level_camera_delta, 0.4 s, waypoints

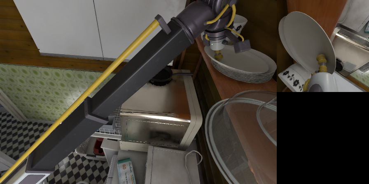R 266 235 408, 42 90 13, -79 43 -43, 0. Camera 2006, 1 69 72, 100 -2 0

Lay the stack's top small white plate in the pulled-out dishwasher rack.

R496501499500500500540
